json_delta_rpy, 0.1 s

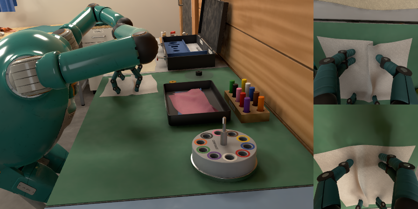R 357 86 17, -1 1 -100, -99 11 1, 59, tips 0 -38 145, 12 38 147, -12 38 147. L 372 262 17, -1 0 -100, 99 -11 -1, 48, tips 0 33 145, 12 -32 146, -12 -32 147. Base. Camera 381 -1054 433, 8 91 -40, 99 -11 -7

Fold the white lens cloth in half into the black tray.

{"right": {"thumb": {"thumb_x": 0.0, "thumb_y": 2.4, "thumb_z": -0.4}, "index": {"index_x": 0.0, "index_y": -2.1, "index_z": 0.4}, "middle": {"middle_x": 0.0, "middle_y": -2.4, "middle_z": 0.0}}, "left": {"grip": 0.39}}
